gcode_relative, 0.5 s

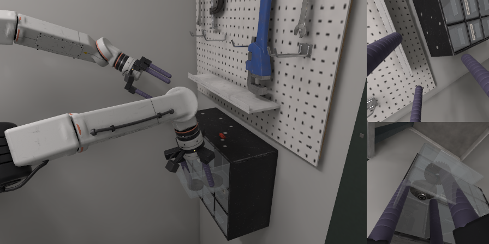R 877 -151 1094, 25 0 -97, -94 24 -24, 60. L 869 175 1292, 78 -33 -53, -53 11 -84, 116. Camera 622 -721 1553, 30 86 -41, 94 -35 -4

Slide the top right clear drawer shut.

T1 G91 G1 X-0.2 Y0.4 Z12.7 A0.0 B-1.0 C0.0 S59.7
